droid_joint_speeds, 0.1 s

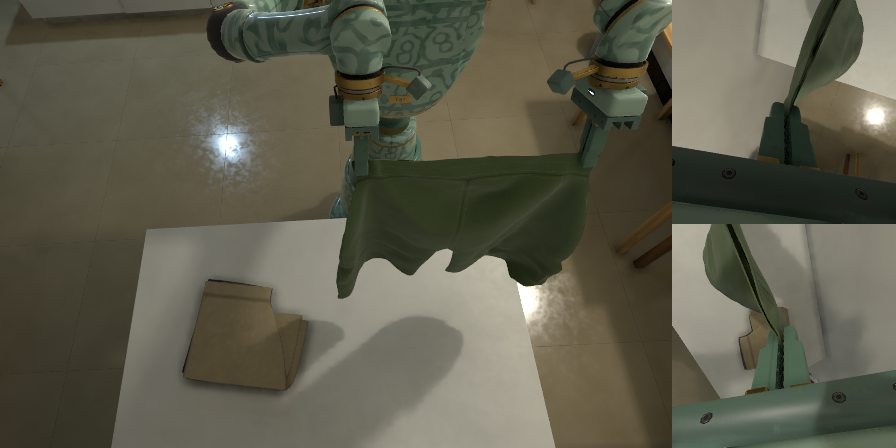R joints 110 22 -75 77 125 -125 7, 560 -123 642, 43 0 -90, 90 0 43, 3. L joints 138 34 -119 81 136 -90 -22, 560 231 642, 43 1 -90, -90 -1 -43, 3. Torso joints 479. Base. Camera 965 -146 1246, -45 -3 -89, 2 100 -4

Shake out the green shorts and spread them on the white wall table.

[-0.33, 0.59, -0.22, 1.64, -0.22, 0.33, 0.86, 1.00, 0.18, 0.61, -0.35, 1.63, -0.81, 0.56, 0.81, 1.00, -0.002, 0.000, 0.000, 0.00]
